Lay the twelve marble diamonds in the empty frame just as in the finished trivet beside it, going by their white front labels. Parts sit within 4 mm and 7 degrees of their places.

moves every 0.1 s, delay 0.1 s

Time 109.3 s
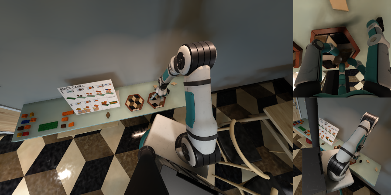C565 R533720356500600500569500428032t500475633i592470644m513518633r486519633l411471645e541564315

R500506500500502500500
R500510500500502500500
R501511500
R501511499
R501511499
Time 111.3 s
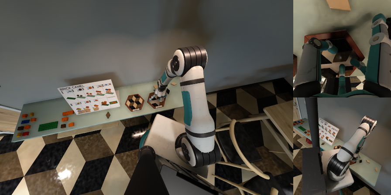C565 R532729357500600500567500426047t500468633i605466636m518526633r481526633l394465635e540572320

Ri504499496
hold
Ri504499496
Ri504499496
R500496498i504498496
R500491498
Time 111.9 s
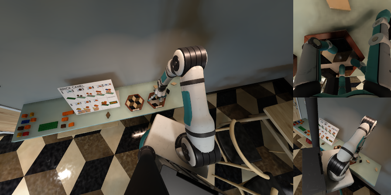C565 R532729357500600500567500426048t500468633i609465633m519526633r481526633l387463629e540572320

R504485500501498500500
R512480504501494500500i504499496
R523480510500488500500
R534484514499481500500
R543489519500477500500i503499497
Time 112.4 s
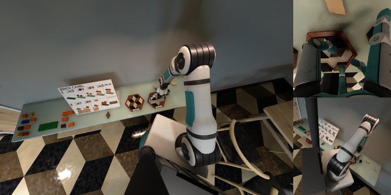C565 R537722359500600501574500433048t500468633i610464632m519526633r481526633l387463629e544566317

R550492522500475500500
R554494523500475500500
R555496524500475500500i504499496
R554498524500475500500
R554498524501475499500
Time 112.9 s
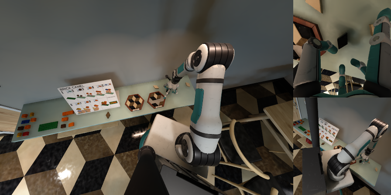C565 R563718371499600500596500472048t500468633i610464631m519526633r481526633l387463629e560568318

R555500524501475499500i503499497
R555501524500475500500
R554502524500475500500
R553503523501474499500
R549504521501475499500
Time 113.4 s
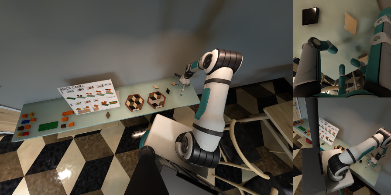C565 R592719385499600500598501518048t500468633i611464631m519526633r481526633l387463629e575578321

R542505518501477499500
R533504514501481500500
R524503510500486500500
R515501506500492499500
R507500502
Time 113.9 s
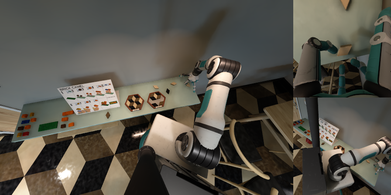C565 R612722394499600500585501553048t500468633i612464630m519526633r481526633l387463629e585591323

R501499499501499500500
hold
R500499499
hold
hold
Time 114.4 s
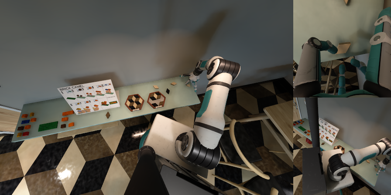C565 R614722395500600501583500556048t500468633i612464630m519526633r481526633l387463629e586592323

R499506500
R499513500499499500500
R499518500
R500519500
R501516499
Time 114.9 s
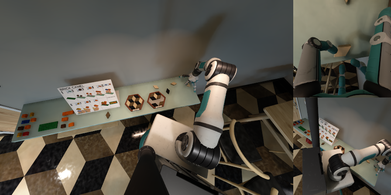C565 R614727396500600499582501557048t500468633i612464630m519526633r481526633l387463629e586597324

R501512498
R500507498
R500504499
hold
hold
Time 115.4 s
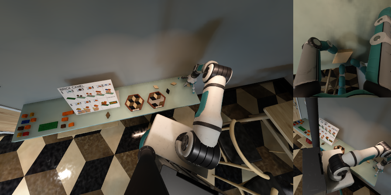C565 R613733396500600499582500557048t500468633i612464630m519526633r481526633l387463629e586602325

Rt500501500i501499499m499499500r501499500
Rt500504500m497496500r503496500
hold
Ri501500499m497496500
Rm497496500r503495500
Rt500503500m497496500r504495500
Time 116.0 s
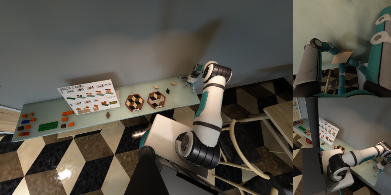C565 R614733396500600500582500557040t500472633i612463630m516523633r483523633l387463629e586602325

Rt500506500m497495500
Rm497495499r504495499
Rt500500499m499498500r500499499
Rt500504496i501500499m498497497r503495496l501500501
Ri499500500l502501502
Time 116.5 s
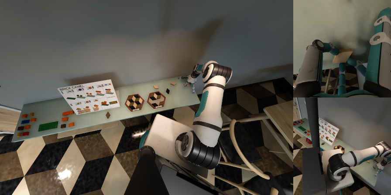C565 R614733396500600500582500557032t500474634i611464631m513519634r486519634l387463629e586602325

Rt500505497i499500501l503501503
R500500498i499500501m498497498
Rt500506497m497496498r504495497l503501503
Ri499500501r504494497l503501502
R500499499
R500493499t500507497i498501502m496495497r505493496l502501502
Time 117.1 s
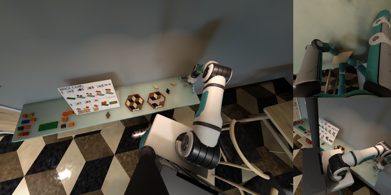C565 R614733396500600500582500557032t500474633i608465633m513518633r486519633l393465634e586602325

R499486498t500508496i498501502m496494496r505493495l506502504
R494477494501501500500
R486472489500502500500t500509494i498501502m495494495r505492494l504501503
R473474482500504500500t500510494r505491494l505501503
R462481475500505500500i498501502m494493495r506491494l505502503
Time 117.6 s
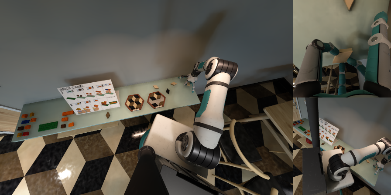C565 R609724393500600500584500555031t500474633i606466636m513518633r487519634l398467638e584592324

R455487471500506500500
R454490470500506500500t500511493i498501502m494492494r506490493l504501502
R454494470500506500500t500512492i498500501m493492493r507490492l503501502
R454496470500505500500i498500501m493491493r507489492l504501502
R453497469500505501500
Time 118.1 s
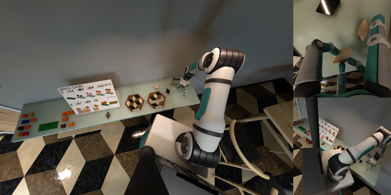C565 R585719378501600501589499546031t500474634i602467638m513518633r486519634l405469642e573574320

R453498469500506501500t500513491i496501503m492491492r508488491l504501502
R454499469499506500500t500514491i495502503m492490492l503501502
R454499469499505500500
R454499470500505501500i499501501l502501501
R453500470500506501500i497501502l502501501
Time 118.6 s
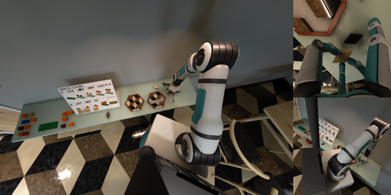C565 R560718362501600500593499536031t500474634i596469642m513518633r486519634l409470644e559565316

R453501469500506501500
R454502470500505500500i499500500
R457502471500505500500
R461502474500505501500i500500499
R470502480500504501500i497501501
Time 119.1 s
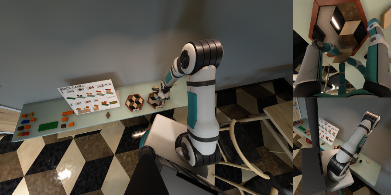C565 R535720347501600500596499526031t500474634i596469642m513518633r486519634l411471645e543561313

R480501485i496501502
R490500492500501501500i495502503
R497499497
hold
hold
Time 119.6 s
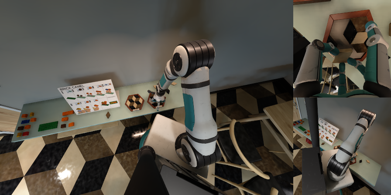C565 R528720342500600500597500523031t500474634i591471645m513518633r486519634l411471645e536561311

R501503499499501500500
R501508498
R501511499500501500500
R501512499
R501511499
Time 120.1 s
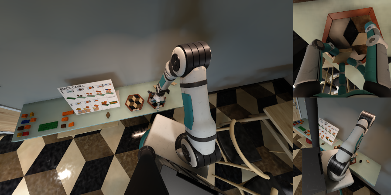C565 R528724342500600499598500522031t500474634i589471645m513518633r486519634l411471645e536563313

R501510498
R500507499
R500507498
hold
R500505498t500511493i498500501m494493494r506491493
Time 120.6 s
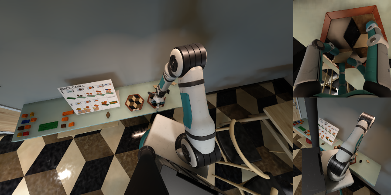C565 R528728343499600502598500522031t500474634i592471644m513518633r486519634l411471645e535567316

R500504498t500504498i499500501m498497498r502497498
Rt500499500m500501500r500501500
Ri498500501
Rt500498500i498500501m501501500r499501500
Rm501501500r499501500
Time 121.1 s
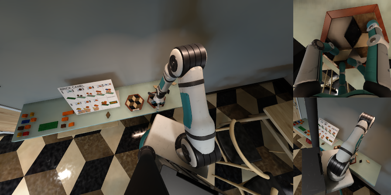C565 R528728342499600503598501522032t500474634i594471643m513519633r486520634l411471645e535567316

Rt500496500i497500501m503503500r497503500
Rt500494500i504498498m505506500r496506500l492497496
Ri509496494m505507500r495506499l487496492
Rt500498499i511495492r497504499l484495490
Ri511495492l487496491
Ri510496492l490497492
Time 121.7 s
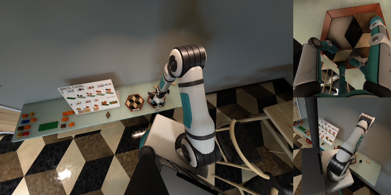C565 R528729342499600502598500522047t500467634i602467638m518525633r482525633l400468639e535568316

Ri511496490l492497494
Ri506498495
Ri503500497
Ri500501500
Rl499500499
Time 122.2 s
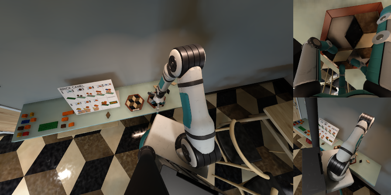C565 R528729342500600500598500522048t500468633i613463629m519526633r481526633l388464630e535568316

hold
R501494499
R501487499
R504481503
R509478508
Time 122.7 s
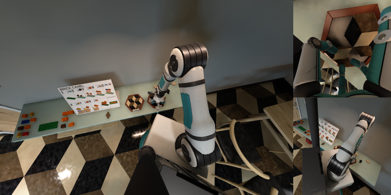C565 R528726342500600500598500522048t500468633i613464629m519526633r481526633l387463629e535566315

R518480517500501500500
R525485526500502500500
R530491533500502500500
R532495535500502500500
R533499535
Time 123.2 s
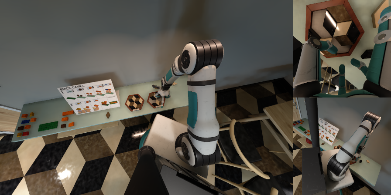C565 R538718353500600500598500520048t500468633i613464629m519526633r481526633l387463629e544562314

R532502535501501500500
R530504532501502500500
R526506527
R519506520
R513505513
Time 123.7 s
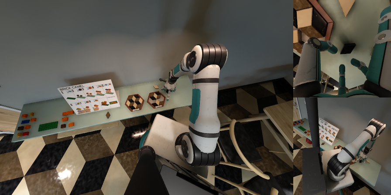C565 R555721372499600500599501517048t500468633i613464629m519526633r481526633l387463629e554569319

R507502507
hold
R501499499
R500499498500501500500
hold
